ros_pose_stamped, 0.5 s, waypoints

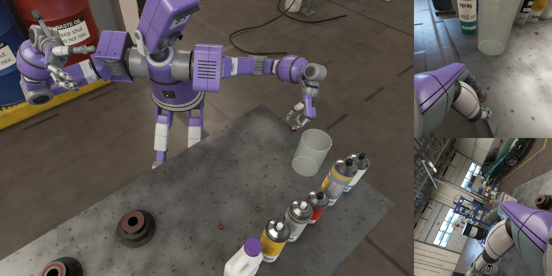R 401 -118 1401, 15 99 8, 98 -13 -18, 96, tips 15 -12 123, 21 106 124, 4 106 125, -13 107 122. L 133 544 973, 12 -56 -82, -79 -56 26, 14, tips 15 -26 125, 15 -68 126, 6 -44 74, -10 -40 66. Camera 984 292 1843, -64 -8 -77, -12 99 0
right_pose: {position: {x: 0.4010, y: -0.1179, z: 1.4009}, orientation: {x: -0.550, y: -0.394, z: -0.514, w: 0.528}}
right_gripper: {position: 0.0960}
right_thumb: {thumb_x: 0.0149, thumb_y: -0.0120, thumb_z: 0.1231}
right_index: {index_x: 0.0211, index_y: 0.1056, index_z: 0.1242}
right_middle: {middle_x: 0.0039, middle_y: 0.1063, middle_z: 0.1253}
right_ring: {ring_x: -0.0126, ring_y: 0.1067, ring_z: 0.1216}
left_pose: {position: {x: 0.1327, y: 0.5440, z: 0.9728}, orientation: {x: 0.863, y: -0.406, z: 0.184, w: 0.239}}
left_gripper: {position: 0.0142}
left_thumb: {thumb_x: 0.0147, thumb_y: -0.0265, thumb_z: 0.1247}
left_index: {index_x: 0.0146, index_y: -0.0679, index_z: 0.1255}
left_middle: {middle_x: 0.0062, middle_y: -0.0435, middle_z: 0.0744}
left_ring: {ring_x: -0.0098, ring_y: -0.0403, ring_z: 0.0662}

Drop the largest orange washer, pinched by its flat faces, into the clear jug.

right_pose: {position: {x: 0.4012, y: -0.1170, z: 1.4008}, orientation: {x: -0.551, y: -0.394, z: -0.514, w: 0.527}}
left_pose: {position: {x: 0.1264, y: 0.5497, z: 0.9775}, orientation: {x: 0.864, y: -0.403, z: 0.181, w: 0.243}}
left_gripper: {position: 0.0182}
left_thumb: {thumb_x: 0.0145, thumb_y: -0.0264, thumb_z: 0.1241}
left_index: {index_x: 0.0126, index_y: -0.0759, index_z: 0.1266}
left_middle: {middle_x: 0.0061, middle_y: -0.0435, middle_z: 0.0744}
left_ring: {ring_x: -0.0098, ring_y: -0.0403, ring_z: 0.0664}
